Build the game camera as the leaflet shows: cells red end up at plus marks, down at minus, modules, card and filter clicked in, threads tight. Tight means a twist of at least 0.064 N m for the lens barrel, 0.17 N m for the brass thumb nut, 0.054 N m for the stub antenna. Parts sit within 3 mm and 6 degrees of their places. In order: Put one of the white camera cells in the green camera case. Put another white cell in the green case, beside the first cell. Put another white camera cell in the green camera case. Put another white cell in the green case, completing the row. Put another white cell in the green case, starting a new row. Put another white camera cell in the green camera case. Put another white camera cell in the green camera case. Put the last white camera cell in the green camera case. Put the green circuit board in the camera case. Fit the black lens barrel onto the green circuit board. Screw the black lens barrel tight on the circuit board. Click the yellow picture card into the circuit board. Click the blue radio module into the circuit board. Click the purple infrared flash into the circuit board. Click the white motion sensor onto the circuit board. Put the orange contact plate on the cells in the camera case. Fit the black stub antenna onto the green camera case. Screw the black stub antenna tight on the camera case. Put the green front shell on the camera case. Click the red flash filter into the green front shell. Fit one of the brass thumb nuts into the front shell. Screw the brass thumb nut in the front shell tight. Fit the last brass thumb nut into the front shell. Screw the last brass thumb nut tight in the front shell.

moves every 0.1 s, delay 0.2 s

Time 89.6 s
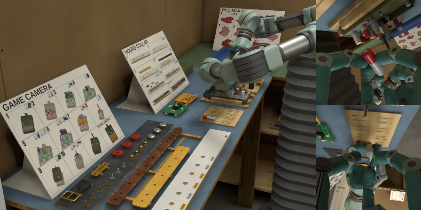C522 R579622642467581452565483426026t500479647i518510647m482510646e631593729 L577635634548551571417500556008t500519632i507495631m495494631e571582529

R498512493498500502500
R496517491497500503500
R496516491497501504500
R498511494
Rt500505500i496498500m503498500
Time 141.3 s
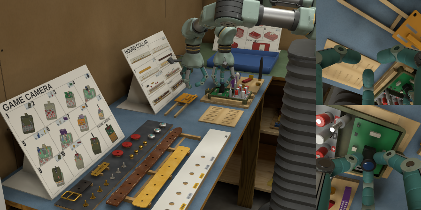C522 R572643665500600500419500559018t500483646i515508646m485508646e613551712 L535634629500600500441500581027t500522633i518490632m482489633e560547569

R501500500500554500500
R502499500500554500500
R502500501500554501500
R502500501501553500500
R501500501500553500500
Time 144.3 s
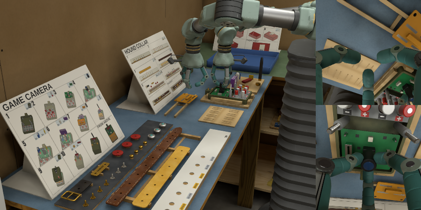C522 R573643665500600501422500437018t500483646i515509646m485508646e618578718 L535634629500600500441500581027t500522633i518490632m482489633e560547569

hold
hold
hold
Rt500506497i492496496m508496496
R501500500500498500500t500501500i499500500m501500500
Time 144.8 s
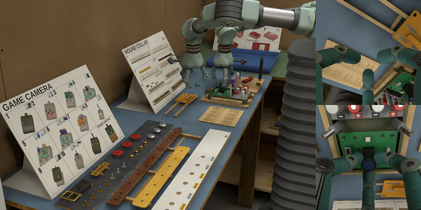C522 R573643665500600501417500445018t500483646i515509646m485508646e618579718 L534634629500600500441500581027t500522633i518490632m482489633e560547569

R501499500500493500500t500498500i501501500m499501500
R501499500500484500500t500497500i502501500m498501500
R501499500500466500500t500497500i503501500m498502500
R501498500500449500500
R501497500499437500500m498501500
R501497500499433500500t500499500m498501500
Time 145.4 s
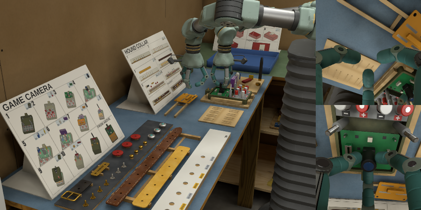C522 R573644665500600501428501430024t500480646i517510646m483509647e618578718 L535634629500600500441500581027t500522633i518490632m482489633e560547569

R502498500499431500500t500498500i501501500
R502498501500431500500
R502498501500431500500
R501499500500432500500
R501499500500432500500
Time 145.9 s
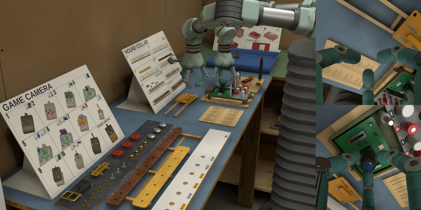C522 R573643665500600500520500402029t500478646i519511646m480511647e617570718 L535634629500600500442500581027t500522633i518490632m482489633e560547569

R501499500500432500500
R501498500500431500500
R501498500500431500500
R502498500499431500500
R502499500499432500500
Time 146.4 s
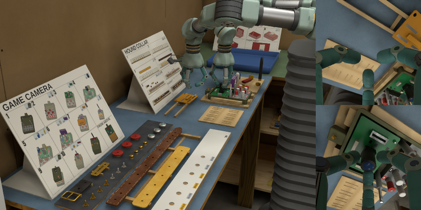C522 R573643665500600501595500468029t500477646i520511646m480511647e615563717 L535634629500600500441500581027t500522633i518490632m482489633e560547569

R502499500500432500500
R501499500500431500500
R501498500500431500500
R501498500500431500500
R502498501500432500500
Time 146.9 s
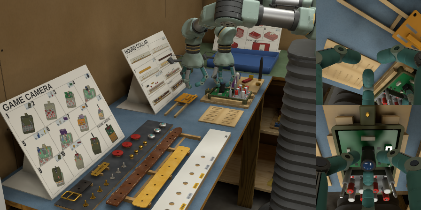C522 R573643665500600501575499566029t500477646i520511646m480511647e614557715 L535634629500600500441500581027t500522633i518490632m482489633e560547569

R502499500500431500500
R502499501500431500500
R501499500500431500500
R501499500500432500500
R501498500500432499500
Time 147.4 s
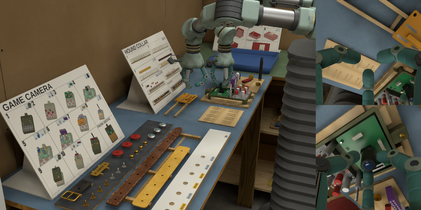C522 R573643665500600501480499598029t500477646i520511646m480511647e614553713 L535634629500600500441500581027t500522633i518490632m482489633e560547569

R501498501500432499500
R502499500500434500500t500503500i497498500m504498500
R502499500500450500500t500504500m505498500
R502499500500469500500t500504500i497498500m505498500
R501498501500486500500t500504500i496498500m505497500
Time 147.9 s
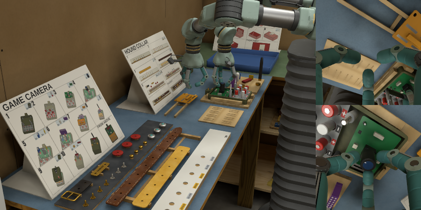C522 R572643665500600501405500533029t500478646i519511646m481511647e613550711 L534634629500600500441500581027t500522633i518490632m482489633e560547569

Rt500504500i496498500m501499499
Rt500501500i499500500m502499499
R502499500t500506497i492495496m509495495
Rt500511494i486491491m517491491
R502499500500503500500i486491492
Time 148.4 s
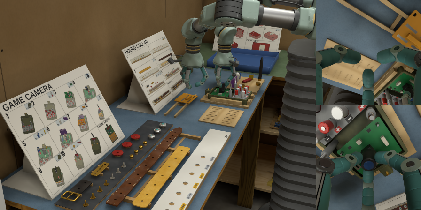C522 R573643665500600501400500505021t500482647i516510647m484509647e613549711 L535634629500600500441500581027t500522633i518490632m482489633e560547569

R502499500500518500500m515492492
R501500500500535500500
R501500500500548500500
R502500500500553500500
R502500500500554501500i486492492m515492492
R501500500500554501500t500512494i484491490m517491490
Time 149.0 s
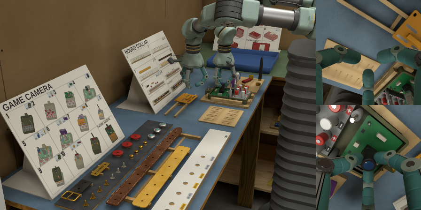C522 R573643665500600501407500538018t500483646i516509646m486508646e613550711 L535634629500600500441500581027t500522633i518490632m482489633e560547569

R501500500500553500500t500513493i482490489m519490489
R501500501500553500500t500514493i481490489m520489488
R501500501500554500500
R501500500500554501500
R502500500500554501500
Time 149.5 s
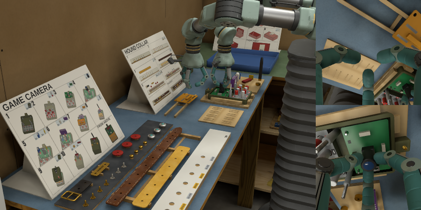C522 R573644665500600501457500590018t500483645i516509646m486508646e613553713 L535634629500600500441500581027t500522633i518490632m482489633e560547569

R502500500500553501500
R501500501500554500500
R501500501500554500500
R502500501500552500500
R502500501500544500500
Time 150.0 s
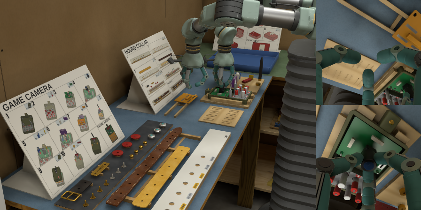C522 R573644665500600500544500590018t500483645i516509646m486508646e614556714 L535634629500600500441500581027t500522633i518490632m482489633e560547569

R502500501500534500500
R501500501500527500500
R501500501501525500500
R501500501501524500500
R501500501500523500500i479493489m517487489
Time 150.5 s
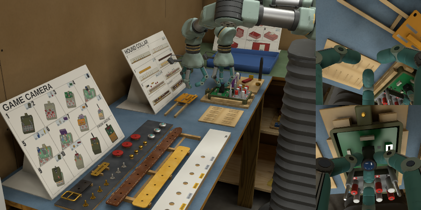C522 R573644665500600500587500549018t500483645i516508646m487509646e615559716 L535634629500600500441500581027t500522633i518490632m482489633e560547569

R501500501500519500500
R501500501500514500500
R502500501500510500500
R502500501500508501500i477495488m515485489
R501499500500498500500
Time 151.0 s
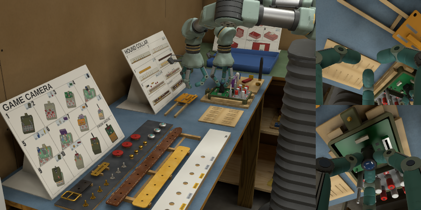C522 R573644665501600500598499518018t500483645i517507646m488510646e615560716 L535634629500600500441500581027t500522633i518490632m482489633e560547569

hold
hold
Ri476496488m514484489
hold
Rt500509496i486496494m510491494
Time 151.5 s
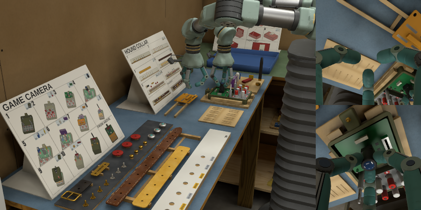C522 R573644665501600500599499515018t500483645i517507646m488510646e615560716 L535634629500600500442500581027t500522633i518490632m482489633e560547569

Rt500501499i497499499m502498499
Rt500499500i501500500m499501500
Rt500497500i502501500m498501500
Rt500497500i502502500m497501500
hold
Rt500499500
Ri500501500m497501500
R502494501t500499500i499502500m496500500
R502484501500501500500t500498501
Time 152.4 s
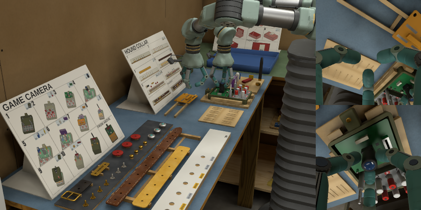C522 R572644665501600500599499515026t500479646i521509646m484512646e615560716 L534634629500600500441500581027t500522633i518490632m482489633e560547569

R505475505500505500500t500503501i495500500m502496500
R511473513500512499500t500503501m503497500
R521479525499521498500t500504500
R530490538499533497500t500503499i496498499m504498499
R537500548500543496500t500501500i499499500m501500500
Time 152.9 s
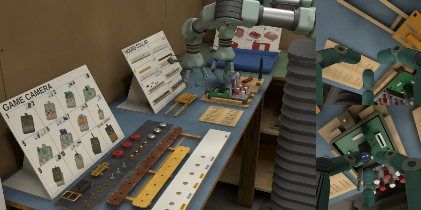C522 R574636668501600500600499507022t500481647i517510646m484510646e616556718 L534634629500600500441500581027t500522633i518490632m482489633e560547569

R539507550501550495500t500505498i495497498m505497498
R538510548501552494500t500500501i501500501m499500501
R535510545502552494500m499500501
R534510543502552493500t500498501
R533510542503552493500t500499500
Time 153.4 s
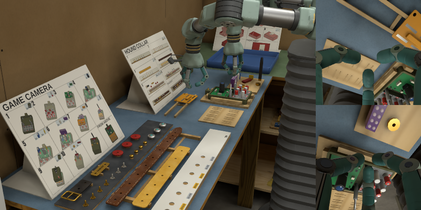C522 R590638688507600497581493442015t500484646i513508646m487508646e631558736 L535634630500600500441500581027t500522633i518490632m482489633e560547569

R534511543504552493500
R535511545505552492500
R536511547506551492500
R538512550506550492500
R538512548506544493500
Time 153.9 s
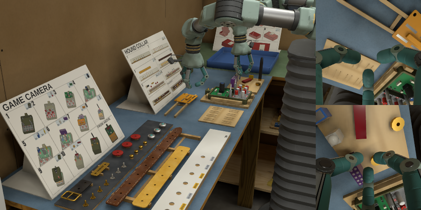C522 R605643707514599494514492401019t500483647i515509647m485508647e650564750 L535634630500600500441500581027t500522633i518490632m482489633e560547569

R533510541505533494500
R524506529503521496500
R513503515502510498500
hold
hold
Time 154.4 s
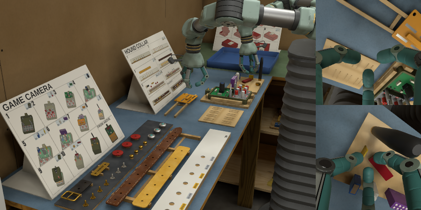C522 R619647725519598491460499408019t500483647i515509647m485508647e668568757 L535634630500600500441500581027t500522633i518490632m482489633e560547569

hold
hold
hold
hold
R500498498
hold
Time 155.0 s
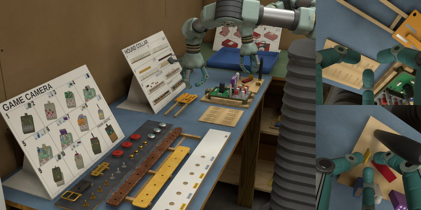C522 R619648726519598492459500409019t500483647i515509647m485508647e670568758 L535634630500600500442500581027t500522633i518490632m482489633e560547570

hold
hold
R500504498
R500509498
R500514498e494505498
R501514499
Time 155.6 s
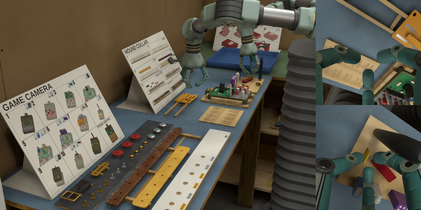C522 R619648725519598492459500409019t500483647i515509647m485508647e669568757 L535634630500600500441500581027t500522633i518490632m482489633e560547570

R501509499
Rt500504500i496498500m504498500
Rt500505500i495498500
Rt500505500i495497500m505497500
Rt500505500i495497500m505497500
